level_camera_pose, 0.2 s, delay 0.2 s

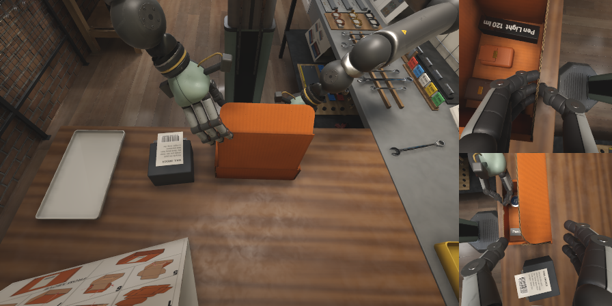R -16 377 320, 49 87 -6, -2 -6 -100, 92, tips 0 -55 145, 23 53 147, 0 54 147, -23 53 147. L 144 546 423, -53 85 -3, -4 1 100, 0, tips 0 11 144, 23 -3 144, 0 -4 145, -23 -5 145. Base. Camera 612, 1 86 52, 100 -2 0
R496594330549587494498494400092t500500500i500500500m500500500r500500500 L536637356447585497496501600000t500500500i500500500m500500500r500500500 B500500500

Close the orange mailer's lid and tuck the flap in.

R510595331540591494498495400092 L536636356448585497496501600000t500475486i500514492m500515492r500513494
